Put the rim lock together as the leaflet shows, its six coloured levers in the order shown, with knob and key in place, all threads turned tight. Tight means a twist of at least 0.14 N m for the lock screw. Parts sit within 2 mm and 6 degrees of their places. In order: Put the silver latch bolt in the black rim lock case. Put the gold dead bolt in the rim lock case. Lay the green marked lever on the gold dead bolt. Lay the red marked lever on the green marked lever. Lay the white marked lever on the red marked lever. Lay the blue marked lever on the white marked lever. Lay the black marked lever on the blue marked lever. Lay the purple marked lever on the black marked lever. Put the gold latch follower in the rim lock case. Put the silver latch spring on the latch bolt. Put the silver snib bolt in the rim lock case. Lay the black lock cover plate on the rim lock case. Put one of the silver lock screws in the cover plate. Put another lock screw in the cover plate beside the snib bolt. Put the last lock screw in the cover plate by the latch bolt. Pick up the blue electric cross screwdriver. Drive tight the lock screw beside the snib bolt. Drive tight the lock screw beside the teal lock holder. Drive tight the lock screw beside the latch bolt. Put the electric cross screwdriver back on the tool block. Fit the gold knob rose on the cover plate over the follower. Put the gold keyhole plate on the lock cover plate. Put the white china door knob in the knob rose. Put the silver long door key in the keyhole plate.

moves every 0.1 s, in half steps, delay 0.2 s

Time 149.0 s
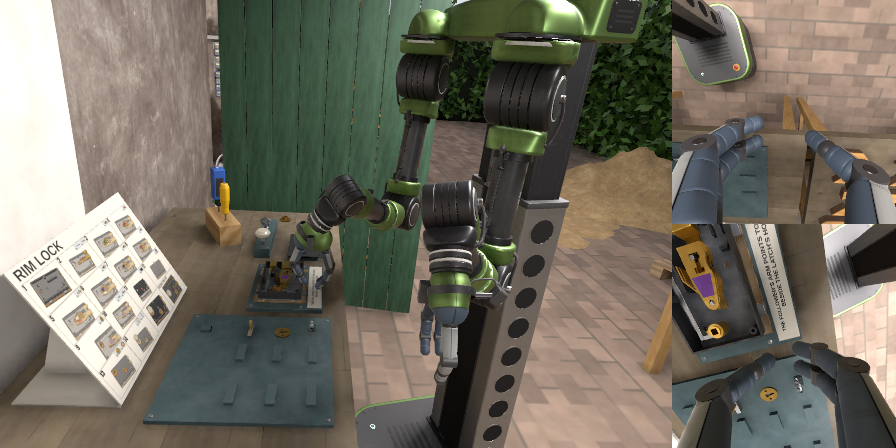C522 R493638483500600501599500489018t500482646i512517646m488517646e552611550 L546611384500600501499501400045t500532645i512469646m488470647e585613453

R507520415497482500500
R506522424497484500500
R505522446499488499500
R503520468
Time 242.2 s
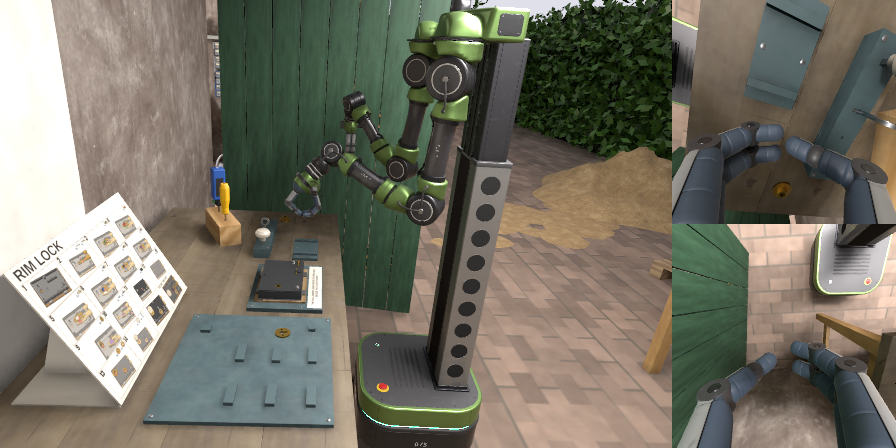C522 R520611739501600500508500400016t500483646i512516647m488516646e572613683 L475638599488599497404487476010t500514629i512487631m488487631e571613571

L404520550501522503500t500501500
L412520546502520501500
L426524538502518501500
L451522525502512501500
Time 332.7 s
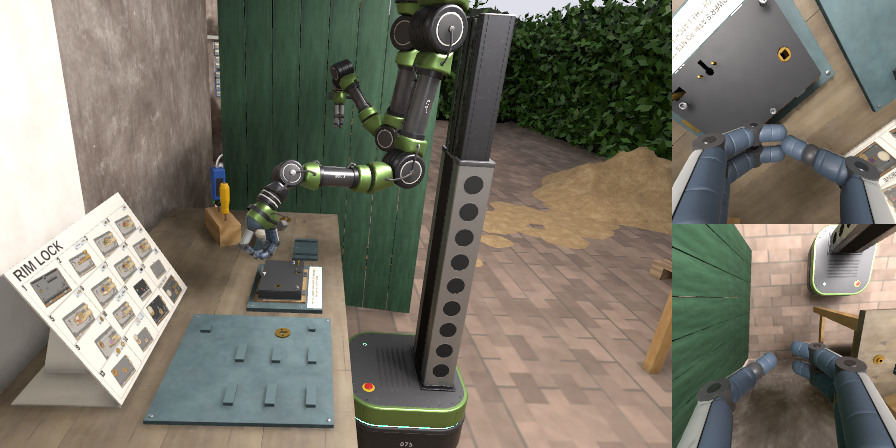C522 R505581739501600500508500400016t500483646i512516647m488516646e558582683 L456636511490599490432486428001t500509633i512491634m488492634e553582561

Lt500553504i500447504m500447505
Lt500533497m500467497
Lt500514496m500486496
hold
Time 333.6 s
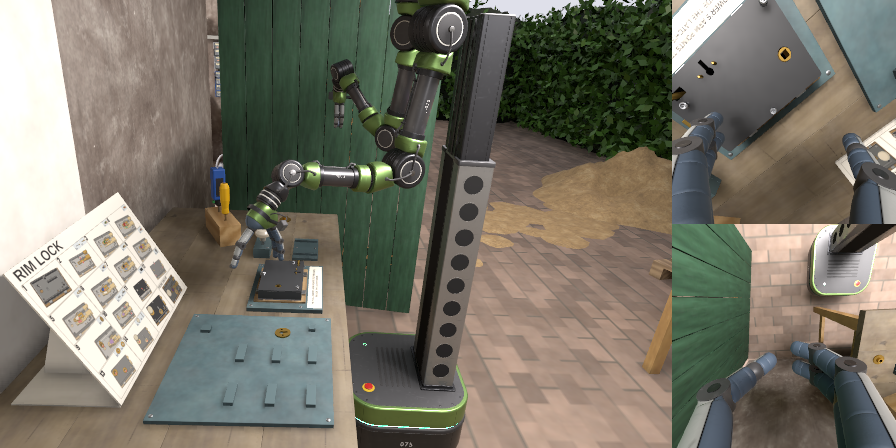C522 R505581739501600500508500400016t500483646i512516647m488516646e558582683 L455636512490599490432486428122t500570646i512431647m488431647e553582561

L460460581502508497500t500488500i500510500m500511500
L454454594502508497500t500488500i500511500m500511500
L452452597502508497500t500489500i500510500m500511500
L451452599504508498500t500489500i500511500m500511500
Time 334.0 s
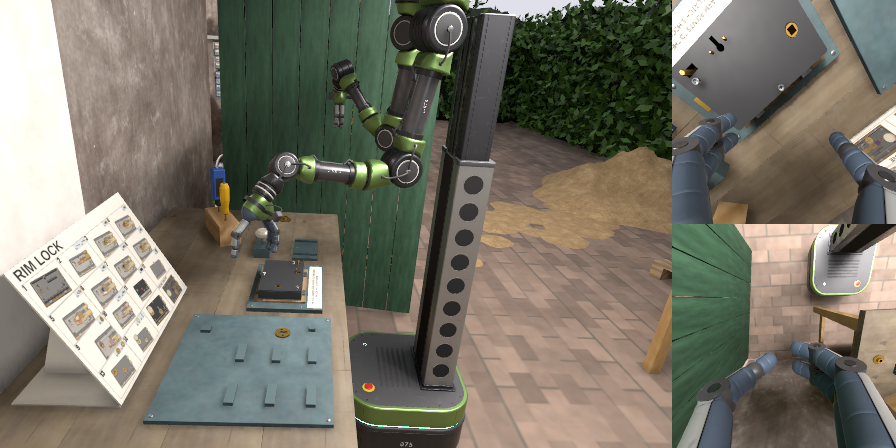C522 R505581738501600500508500400016t500483646i512516647m488516646e558582683 L450631522491599491430487430093t500555646i512444647m488446647e550581562

L451452599505508496500t500489500i500511500m500512500
L451452599505508496500t500495500i500510500m500505500
L452452600503508495500t500496500i500504500m500505500
L452450600502508497500t500499500i500500499m500501500
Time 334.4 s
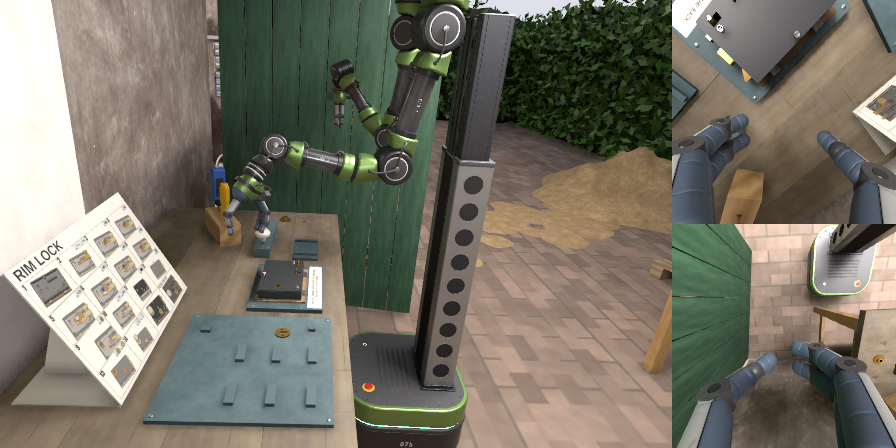C522 R505581739501600500508500400016t500483646i512516647m488516646e558582683 L441623539493599493426490433067t500542646i512457647m488459647e542580564

L449450601504510498500t500493499i500503499m500506499
L451450599504510498500t500499500i500502500m500501500
L451452599504508498500t500493499i500506500m500505500
L451452599502508497500t500502500i500501500m500499500
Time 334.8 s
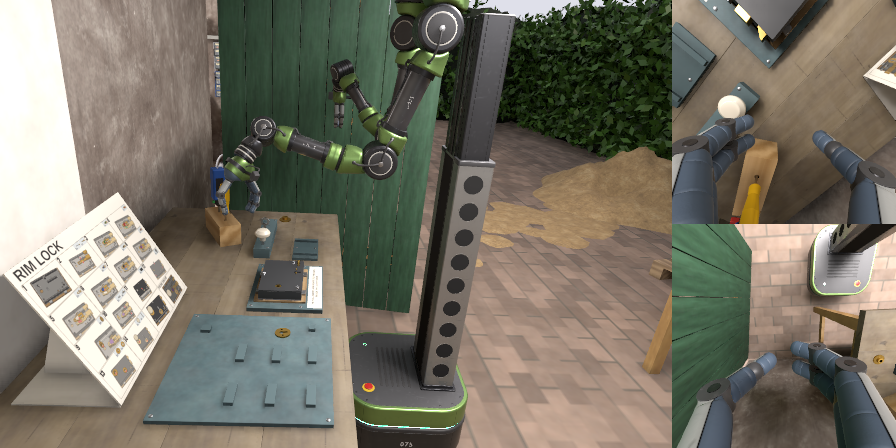C522 R505581739501600500508500400016t500483646i512516647m488516646e558582683 L432615556495600494423492437059t500538645i512461646m488463646e532577568

L451452599504508498500
L451450599504510498500
L452450597505508496500
L452450597504508498500
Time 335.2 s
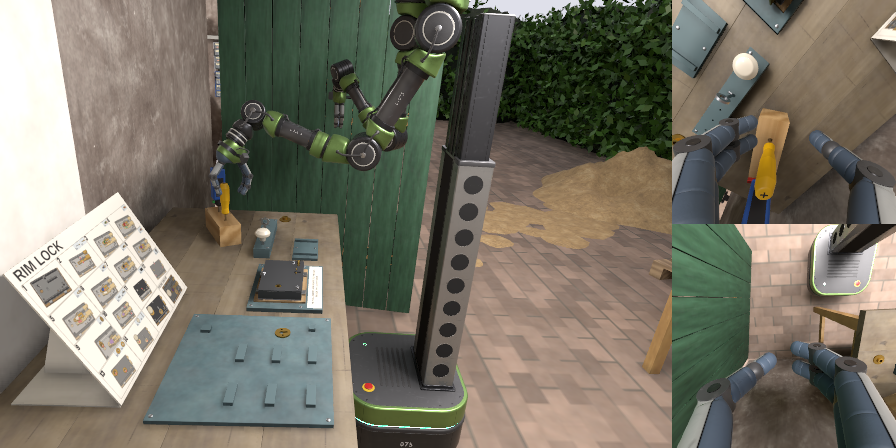C522 R505581739501600500508500400016t500483646i512516647m488516646e558582683 L423607574496600496420495441058t500538645i512463646m488463646e522571574

L451450599504508498500
L451452599504510498500
L454454594504508498500
L458462587502508497500
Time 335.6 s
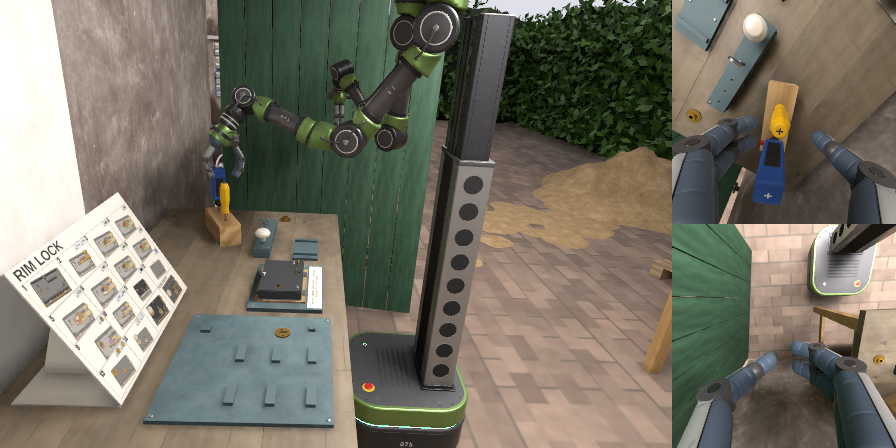C522 R505581739501600500508500400016t500483646i512516647m488516646e558582683 L414598591498600498417497445060t500539645i512462646m488462646e510563582

L467474569
L478490545503504499500
L489498524
hold
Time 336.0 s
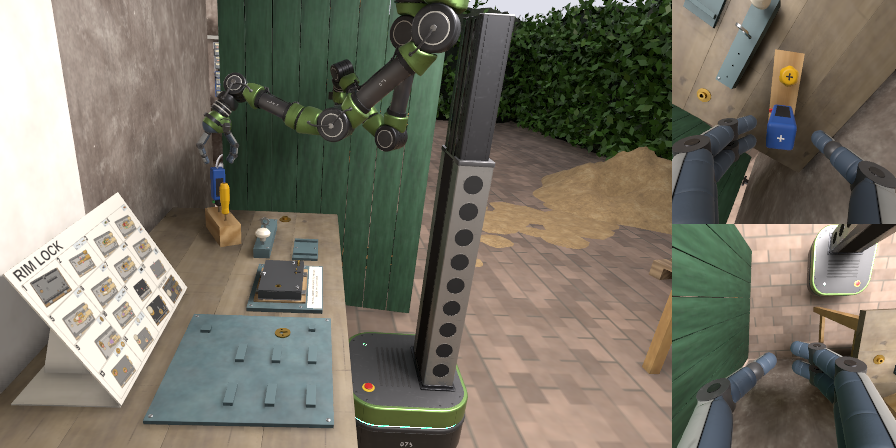C522 R505581739501600500508500400016t500483646i512516647m488516646e559582683 L407593606500600499414500449060t500539645i512462646m488462646e502554588

hold
hold
hold
hold
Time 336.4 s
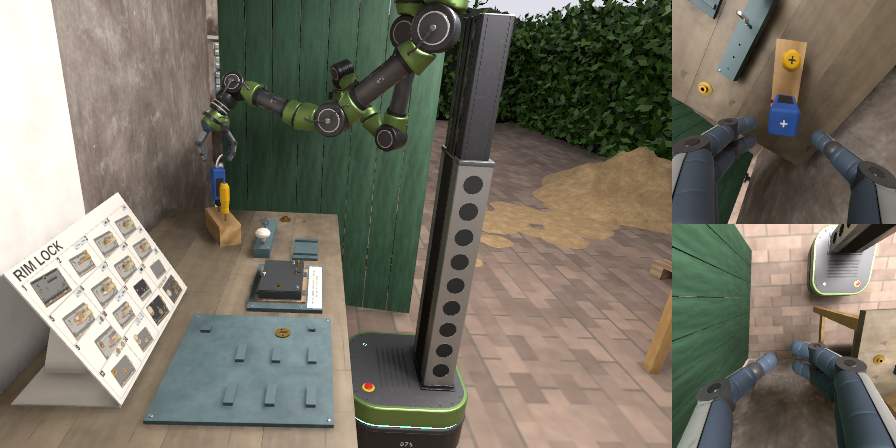C522 R505581739501600500508500400016t500483646i512516647m488516646e559582683 L406593608500600500414500449060t500539645i512462646m488462646e502554589

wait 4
L503498495
hold
hold
hold
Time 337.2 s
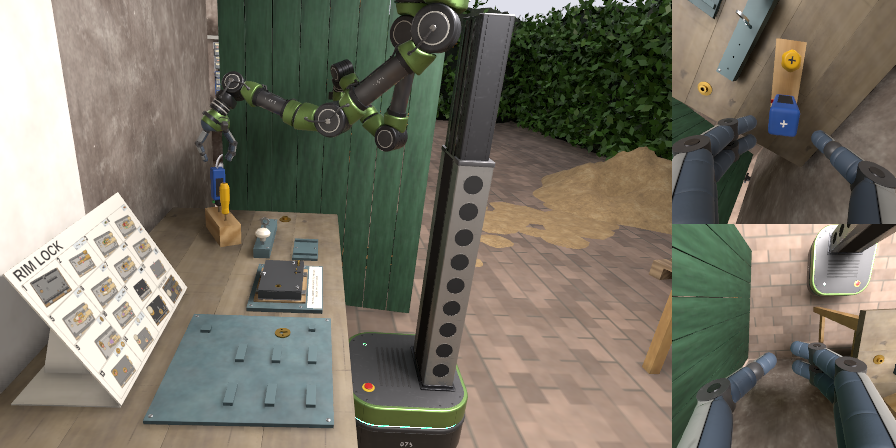C522 R505581739501600500508500400016t500483646i512516647m488516646e559582683 L406593608500600500414500449060t500539645i512462646m488462646e502554588

L502504497500502500500
L502514497500504500500
L500534496
L500554496500504500500
L500574496
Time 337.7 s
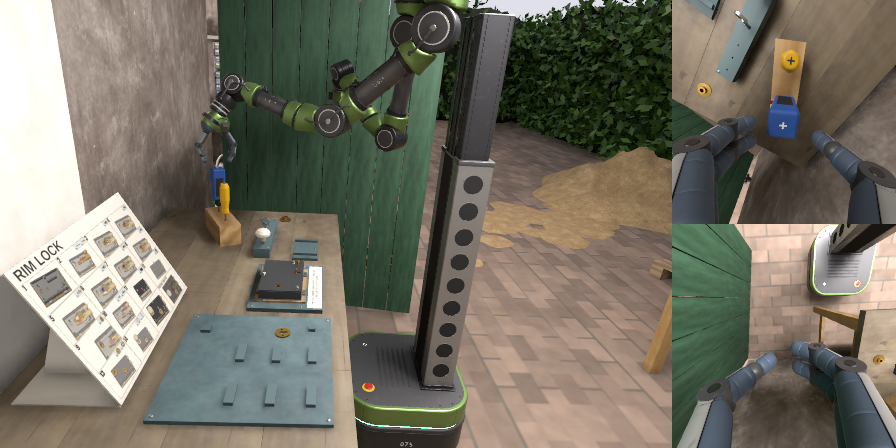C522 R505581739501600500508500400016t500483646i512516647m488516646e559582683 L406595607500600500413500450060t500539645i512462646m488462646e502554588

L502588497500502500500
L504594498
L504594498
L503584499
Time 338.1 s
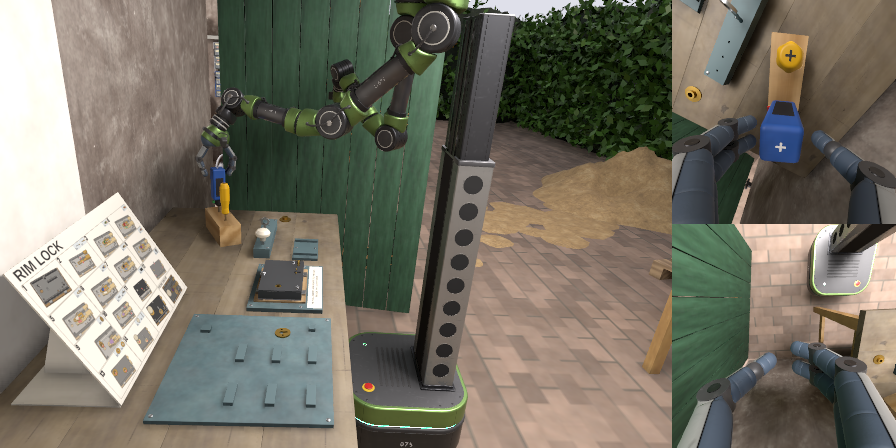C522 R505581739501600500508500400016t500483646i512516647m488516646e559582683 L406609607500600500413500451060t500539645i512462646m488462646e503555588

L503570499
L501548498
L504528498
hold
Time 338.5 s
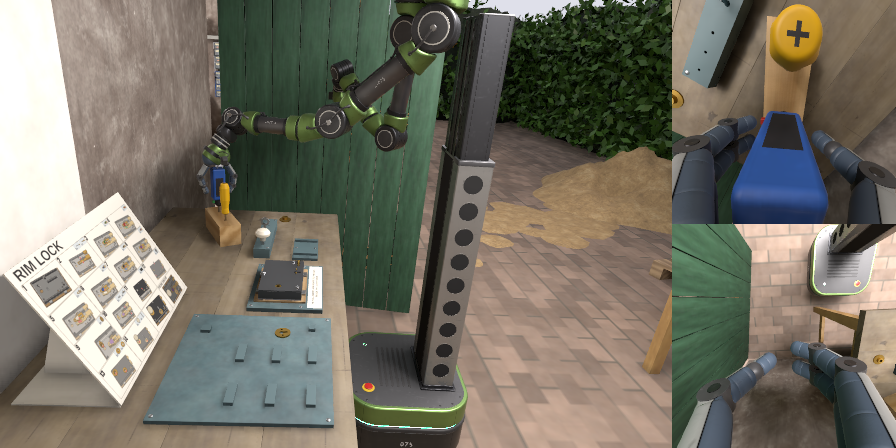C522 R505581739501600500508500400016t500483646i512516647m488516646e559582683 L406623607500600500413500451060t500539645i512462646m488462646e502554588

L504502498
hold
Lt500495500i500505500m500505500
hold
Lt500495500i500505500m500505500
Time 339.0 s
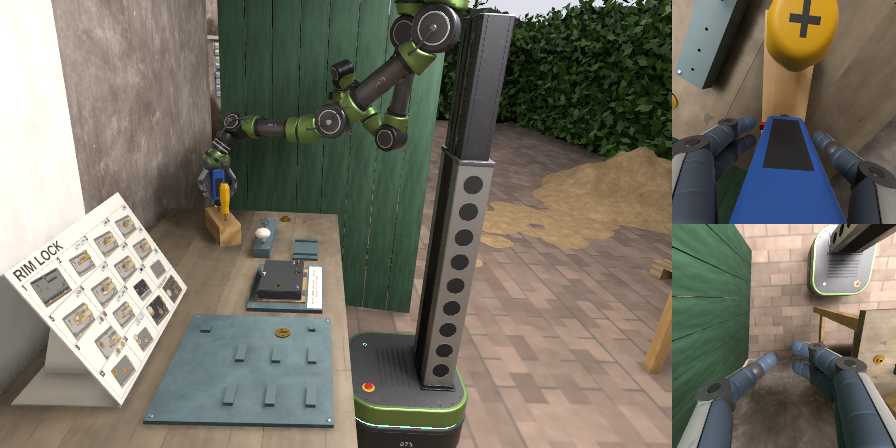C522 R505581739501600500508500400016t500483646i512516647m488516646e559582683 L406624607500600500413500452059t500538645i512463646m488463646e502554588

Lt500495500i500505500m500505500
Lt500495500i500505500m500505500
Lt500495500i500505500m500505500
Lt500495500i500505500m500505500
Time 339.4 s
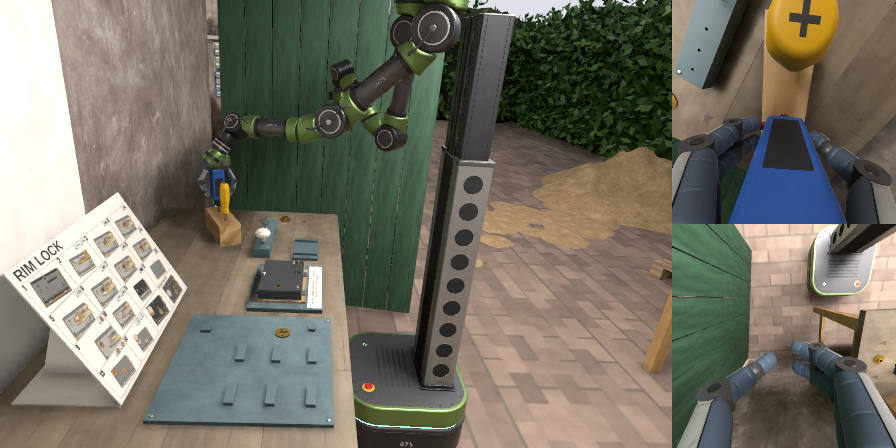C522 R505581739501600500508500400016t500483646i512516647m488516646e559582683 L406624607500600500413500452046t500532645i512469647m488469647e502554588

Lt500495500i500505500m500505500
Lt500498500i500505500m500505500
Lt500494498i500505499m500504499
Lt500481494i500514496m500514496
Lt500469487i500523492m500523492
Lt500467485i500526490m500526490
Li500527490m500527490
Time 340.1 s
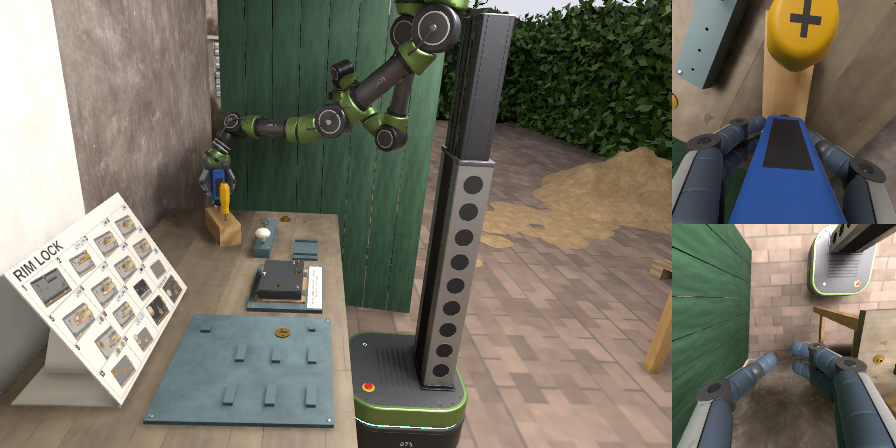C522 R505581739501600500508500400016t500483646i512516647m488516646e559582683 L406624607500600500413500452036t500526645i512474646m488474646e502554588

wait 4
L501496498
hold
hold
hold
L503486499
L503474499
L503456499
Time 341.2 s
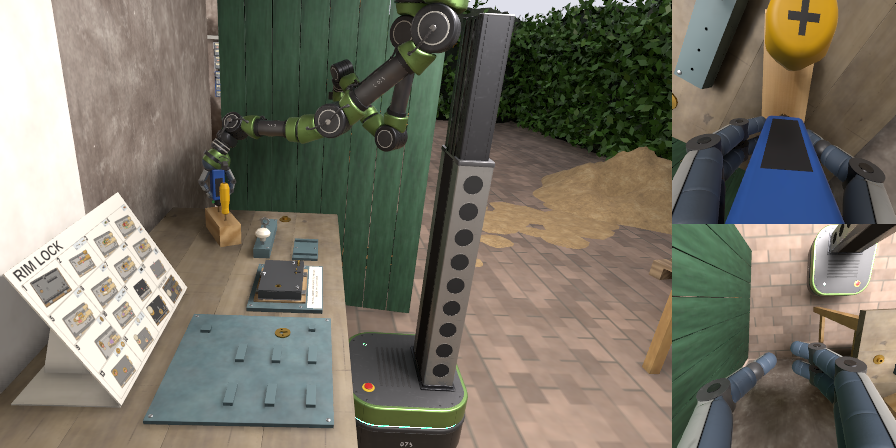C522 R505581739501600500508500400016t500483646i512516647m488516646e559582683 L406624607500600500413500452035t500526644i512474646m488474646e502554588

L504440498
L504424498
L504418498
L508418495
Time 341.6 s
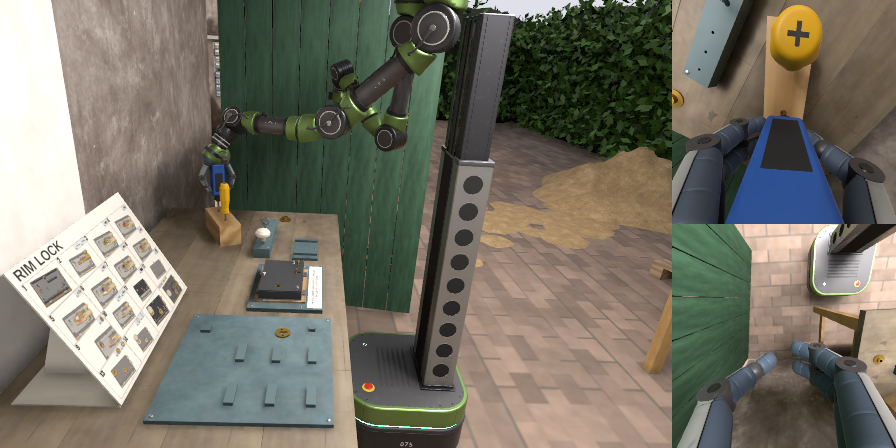C522 R505581739501600500508500400016t500483646i512516647m488516646e559582683 L406617607500600500413500451035t500526644i512474646m488474646e504556588

L518426490
L543438478500496500500
L568450465500494500500
L594462451500492500500
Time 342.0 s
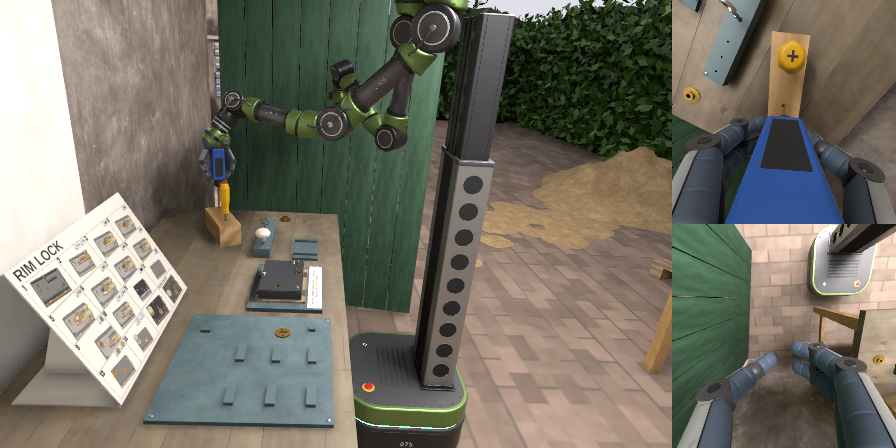C522 R505581739501600500508500400016t500483646i512516647m488516646e559582683 L407604607500600500413500451035t500526644i512474646m488474646e506558587

L608468443498490499500
L617474440499488497500
L620476439499488497500
L620478439501488498500
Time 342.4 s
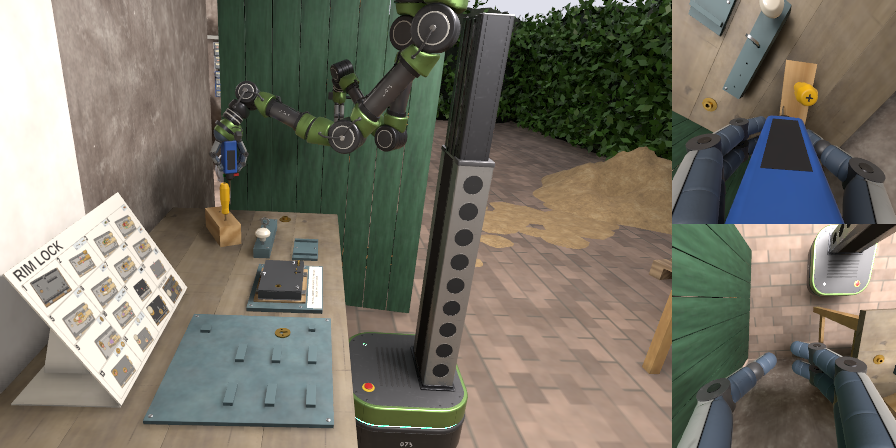C522 R505581739501600500508500400016t500483646i512516647m488516646e559582683 L422598599499600500415499447035t500526644i512474646m488474646e519568582

L620476439500488500500
L620476439500488500500
L620476439499488497500
L620478439499490497500
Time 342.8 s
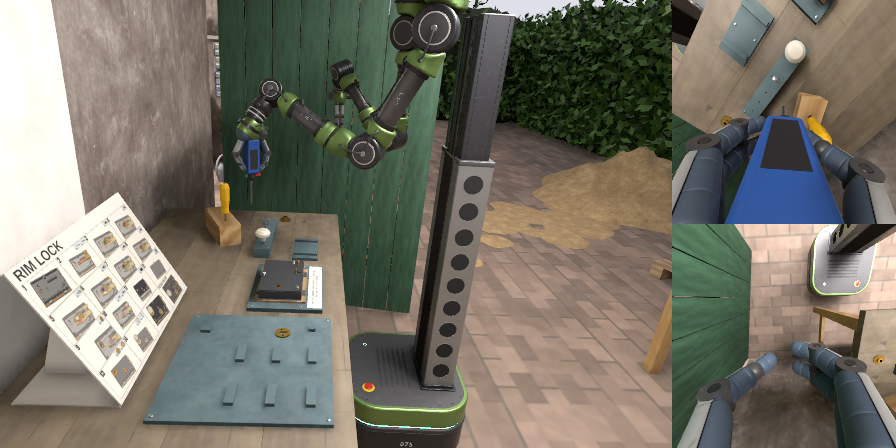C522 R505581739501600500508500400016t500483646i512516647m488516646e558582683 L443594589499600500419500441035t500526644i512474646m488474646e534577576

L620478439499490497500
L620478439498488499500
L617476437498488499500
L609482434498488499500
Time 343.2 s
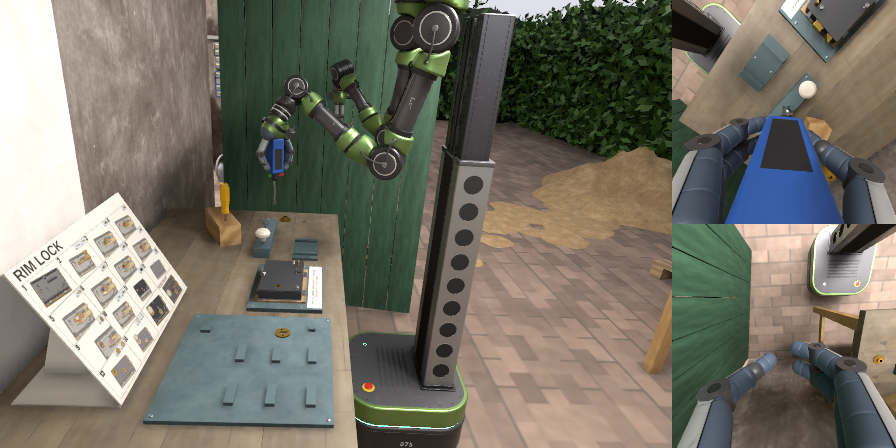C522 R505581739501600500508500400016t500483646i512516647m488516646e558582683 L463590579500600500423500436035t500526644i512474646m488474646e549581571

L594490427501486498500
L563506412501484498500
L532520399499480497500
L506534387498478499500
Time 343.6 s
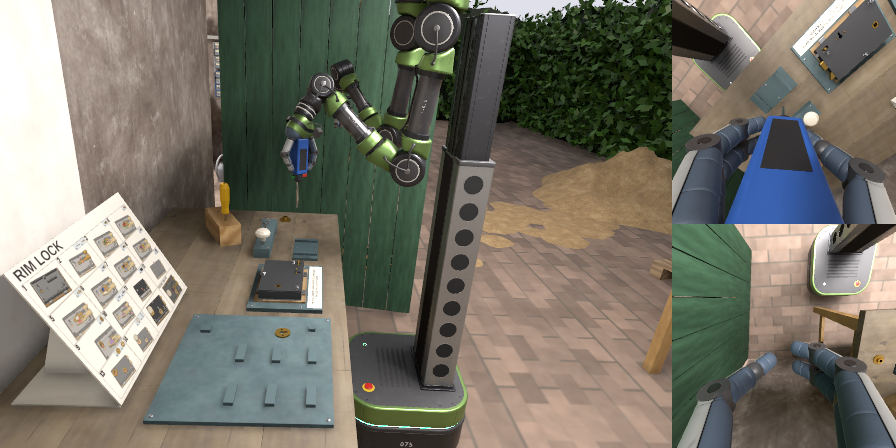C522 R505581739501600500508500400016t500483646i512516647m488516646e558582683 L480588567500600500428500431035t500526644i512474646m488474646e563583567

L490540382498476499500
L485544379500476500500
L484544380499478502500
L486544396499480502500
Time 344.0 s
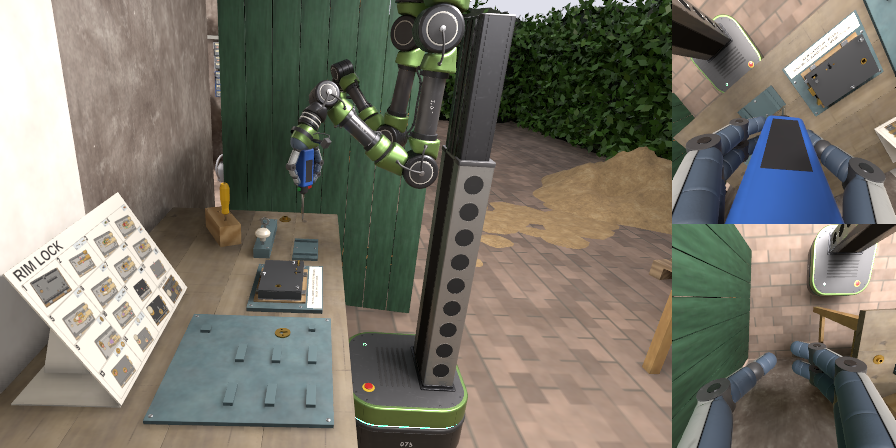C522 R505581739501600500508500400016t500483646i512516647m488516646e558582683 L481594548501600501438501422035t500526644i512474646m488474646e565583566

L489544414497484501500
L492542445497490501500
L495540471497494501500
L499538490
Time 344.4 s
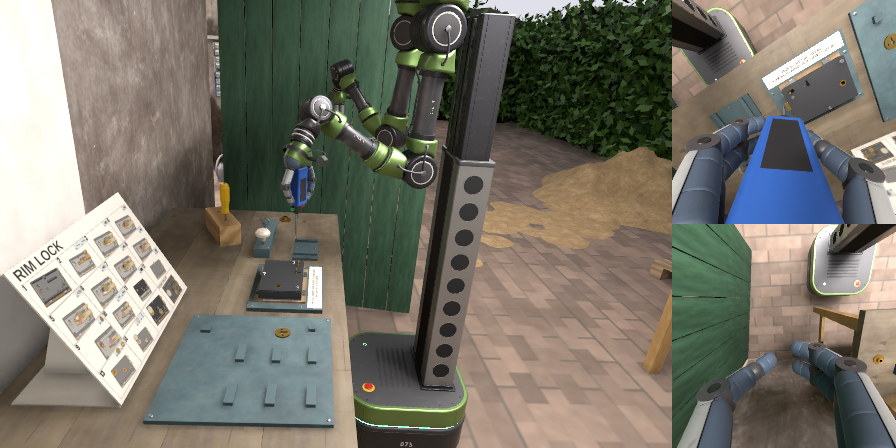C522 R505581738501600500508500400016t500483646i512516647m488516646e558582683 L479602531501600501447501415035t500526644i512474646m488474646e563583565

L502536497
L503528499
L503518499
L502510501
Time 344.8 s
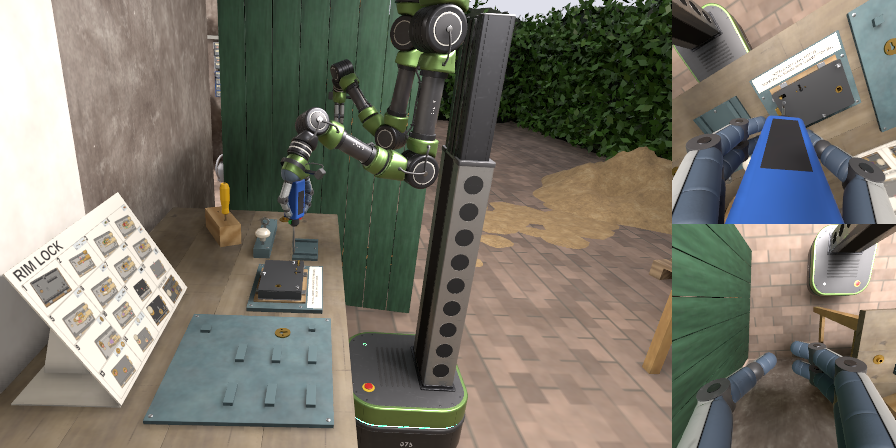C522 R505581739501600500508500400016t500483646i512516647m488516646e558582683 L478609529501600500448500414035t500526644i512474646m488474646e565583566

hold
hold
L503496499
hold
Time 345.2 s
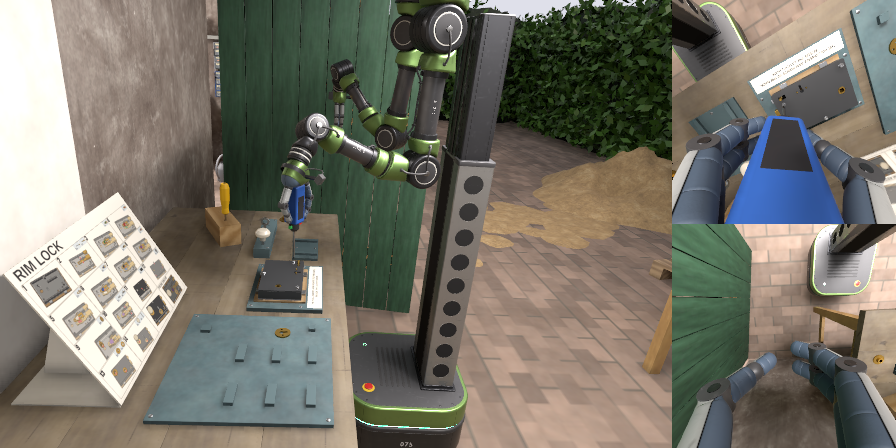C522 R505581738501600500508500400016t500483646i512516647m488516646e558582683 L478611529500600500448500414035t500526644i512474646m488474646e566583566

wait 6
Lt500469487
hold
L502498501
hold
hold
L502498501
L502500501
L502502501
L503504499
L503504499
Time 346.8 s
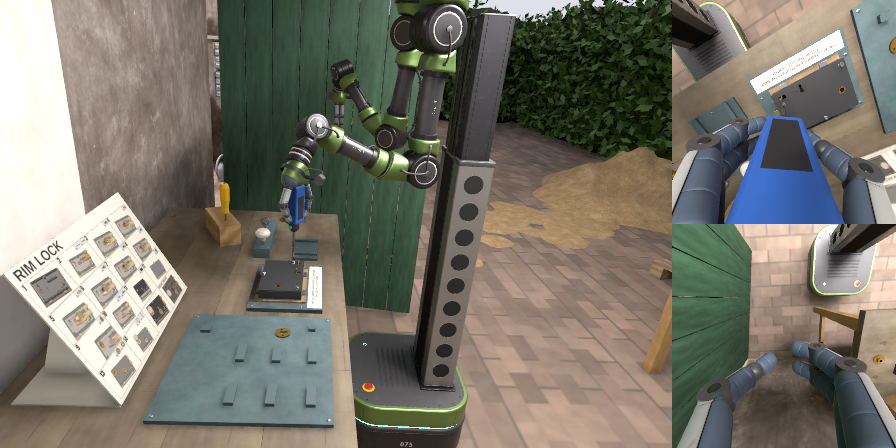C522 R505581739501600500508500400016t500483646i512516647m488516646e558582683 L478611529500600500448500414035t500526644i512474646m488474646e566583566

L503506499
L502508501
L502510501
L502508501
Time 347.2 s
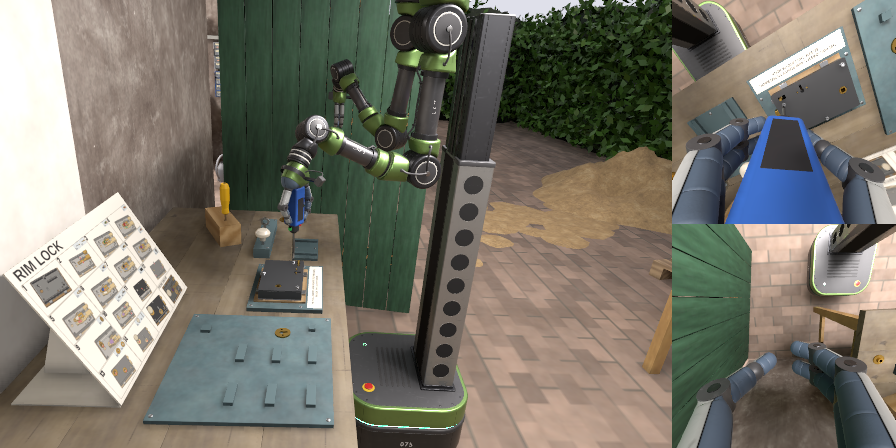C522 R505581739501600500508500400016t500483646i512516647m488516646e558582683 L478613529500600500448500414035t500526644i512474646m488474646e566583566

L502510501
hold
L503512499
hold
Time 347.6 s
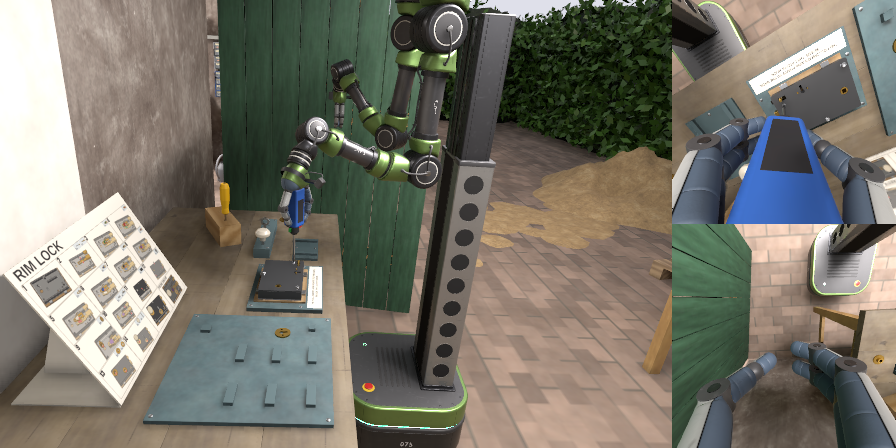C522 R506581739501600500508500400016t500483646i512516647m488516646e558582683 L478613529500600499448500414035t500526644i512474646m488474646e567583566

hold
hold
hold
hold
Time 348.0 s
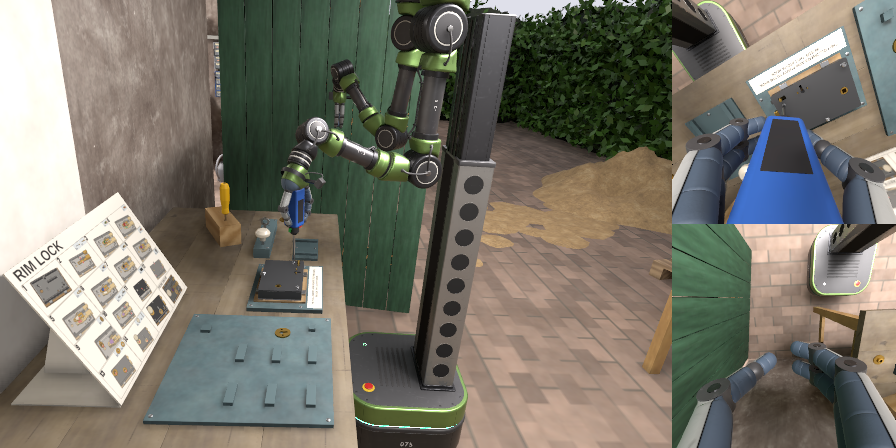C522 R506581739501600500508500400016t500483646i512516647m488516646e558582683 L478614529500600499448500414035t500526644i512474646m488474646e567583566

hold
hold
L502510501
L502512501
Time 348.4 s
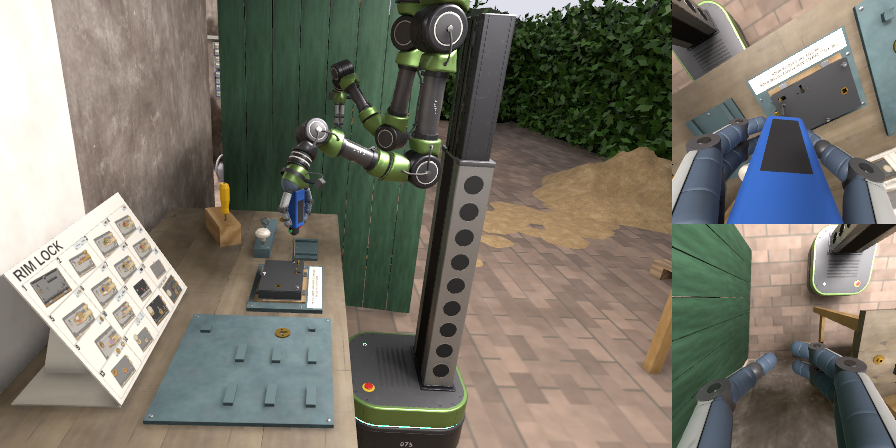C522 R505581739501600500508500400016t500483646i512516647m488516646e558582683 L478614529500600499448500414035t500526644i512474646m488474646e567583566

L502514501
L503516499
L503516499
L503518499
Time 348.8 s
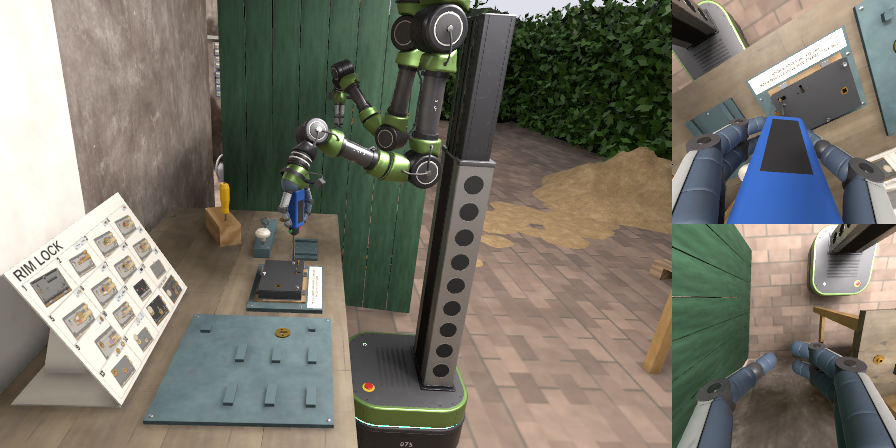C522 R506581739501600500508500400016t500483646i512516647m488516646e558582683 L478614529500600499448499414035t500526644i512474646m488474646e567583566

hold
Lt500468486i500526491m500526491
hold
hold
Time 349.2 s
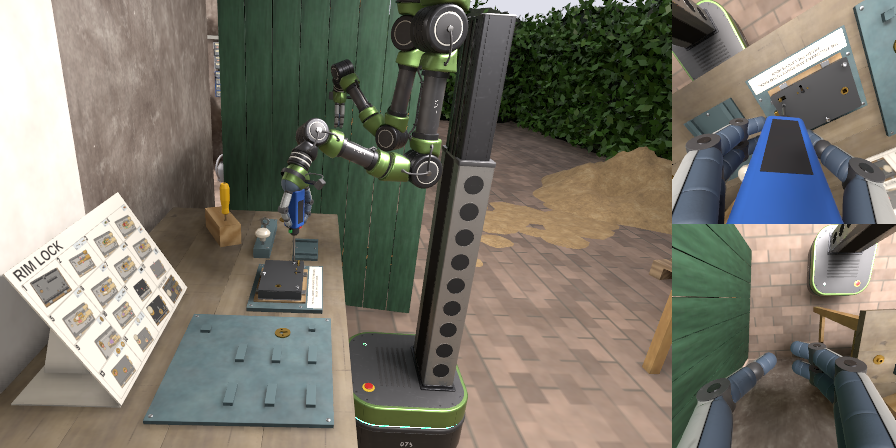C522 R506581739501600500508500400016t500483646i512516647m488516646e558582683 L478614529500600499448499414035t500526644i512474646m488474646e567583566

hold
hold
L501516498
hold
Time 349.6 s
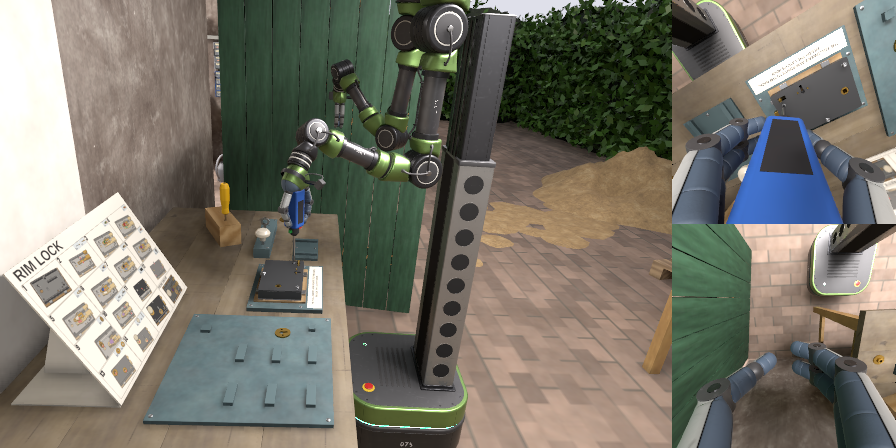C522 R506581739501600500508500400016t500483646i512516647m488516646e558582683 L478614529500600499448499414035t500526644i512474646m488474646e567583566

L503516499
L503516499
hold
hold
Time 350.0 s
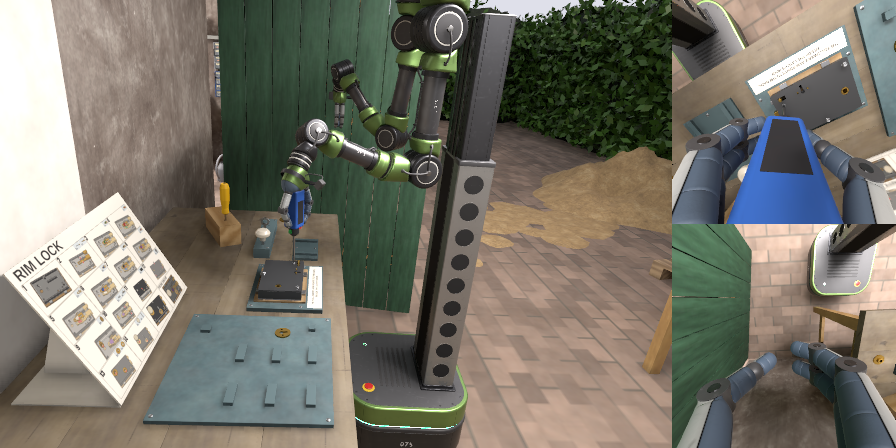C522 R506581739501600500508500400016t500483646i512516647m488516646e558582683 L478614529500600499448499414035t500526644i512474646m488474646e567583566

L503516499
hold
L503516499
hold
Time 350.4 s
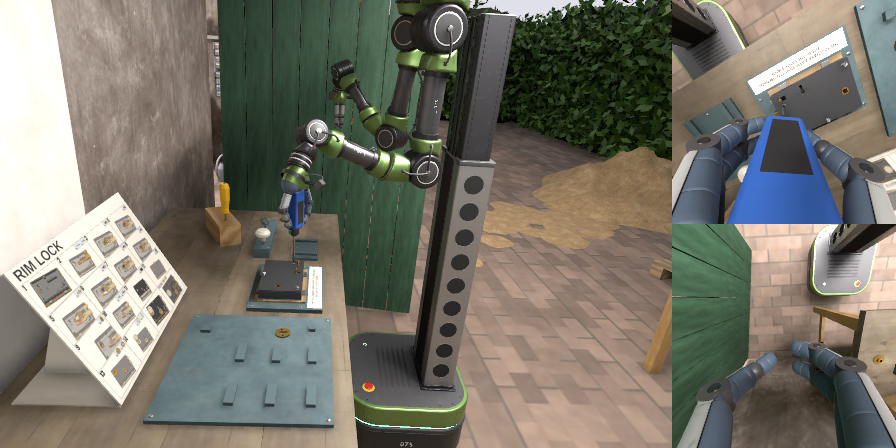C522 R506581739501600500508500400016t500483646i512516647m488516646e558582683 L478615529500600499449499414035t500526644i512474646m488474646e567583566

hold
hold
hold
hold
hold
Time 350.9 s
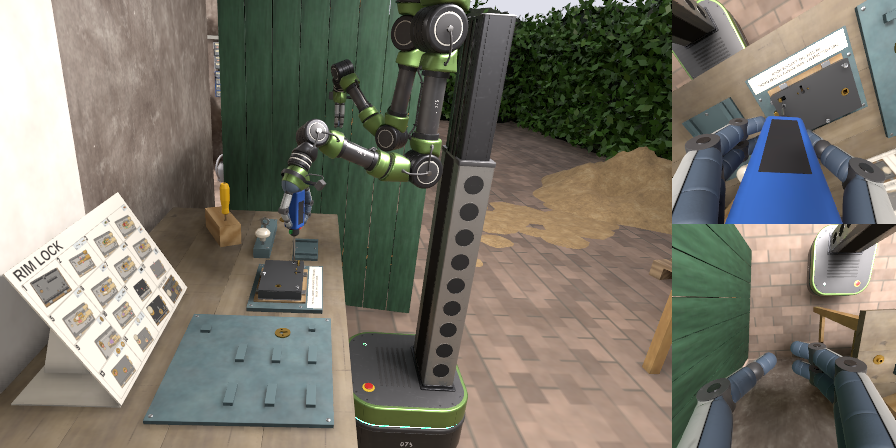C522 R506581739501600500508500400016t500483646i512516647m488516646e558582683 L478615529500600499449499414035t500526644i512473646m488474646e567583566

hold
hold
hold
hold
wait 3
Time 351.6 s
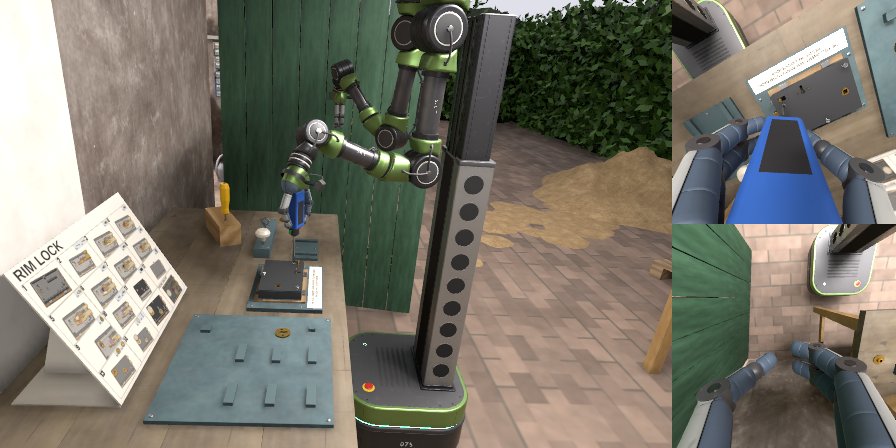C522 R506581739501600500508500400016t500483646i512516647m488516646e558582683 L478615529500600499449499414035t500526644i512473646m488474646e567583566

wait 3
L503516499503500499500
L503514499503498499500
L503510499503494499500
L502506501502490501500
L502500501502490501500
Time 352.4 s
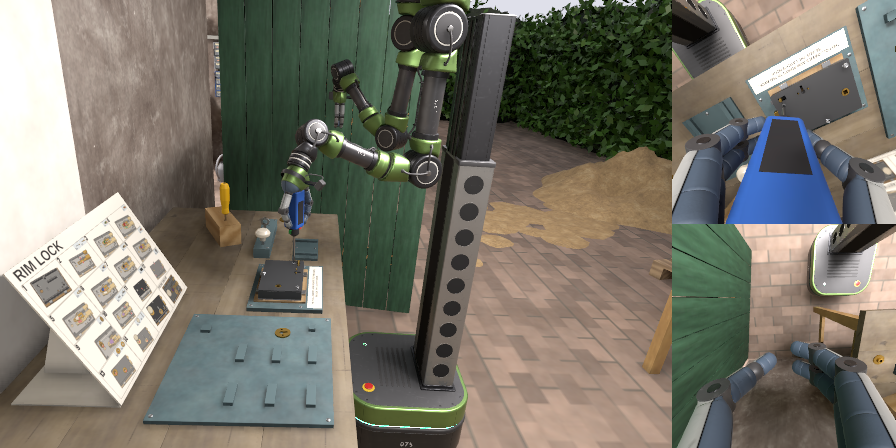C522 R506581739501600500508500400016t500483646i512516647m488516646e558582683 L478615529500600500451500413035t500526644i512474646m488474646e566583566

L502494501500490500500
L502486501
L503478499
L503470499
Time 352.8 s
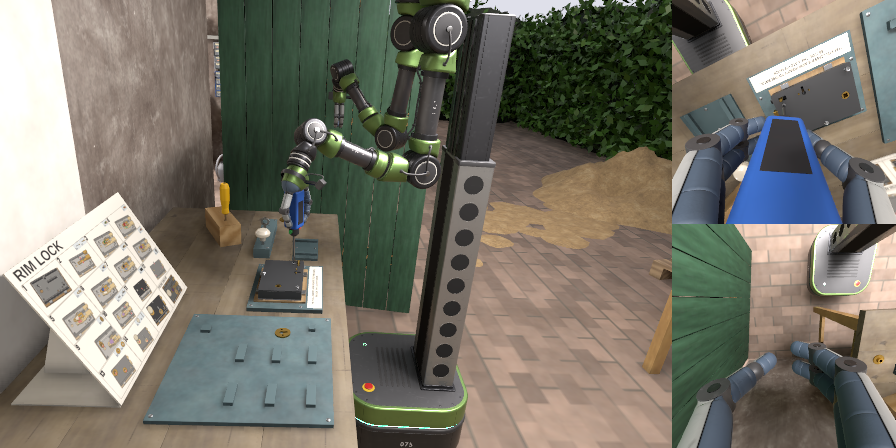C522 R505581738501600500508500400016t500483646i512516647m488516646e558583683 L478614529500600499456500410035t500526644i512474646m488474646e566583566

L504468498502500501500
L506468487
L507472471502502501500
L512480441500504500500
